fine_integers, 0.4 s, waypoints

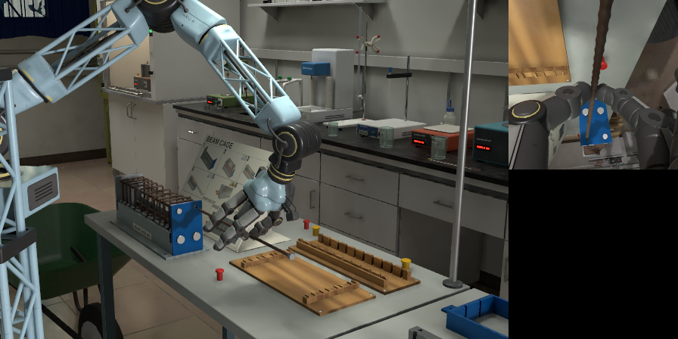R 201 -585 134, 28 42 -87, -68 72 13, 1, tips 0 -13 175, 30 100 175, 0 11 177, -30 100 175. Base. Camera -1214 -828 621, 96 16 -23, 16 -99 0
20094,-58474,13363,-9456,25133,4243,112,0,-1333,17490,3034,9976,17466,0,1109,17714,-3034,9971,17477,0,0,0

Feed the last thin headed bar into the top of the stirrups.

21535,-57103,13424,-9433,25134,4244,56,0,667,16498,3034,9942,17485,0,-1872,16032,-3034,9938,17494,-2,0,9
